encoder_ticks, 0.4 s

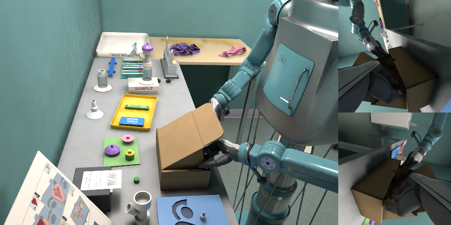R joints 2 27 -46 115 -13 -30 -33, 409 -59 103, 86 -8 -51, 14 99 7, 1, tips 15 29 125, 18 45 124, 7 45 63. L joints 4 42 -40 112 35 -16 -69, 423 125 101, 86 -8 -51, 5 100 -7, 0, tips 16 -31 124, 18 -44 123, 6 -45 62. Torso joints 480. Base. Camera 681 766 684, -19 -84 -52, -98 18 6
2070,2355,1524,3353,1902,1706,1669,1,15,29,125,18,45,124,7,45,63,2092,2523,1589,3325,2441,1865,1258,0,16,-31,124,18,-44,123,6,-45,62,480,0,0,2048

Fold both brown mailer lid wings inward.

2071,2355,1524,3352,1903,1706,1669,21,15,15,124,16,65,125,7,43,69,2093,2522,1589,3324,2441,1864,1258,0,18,-42,121,19,-36,120,6,-45,63,480,0,0,2048
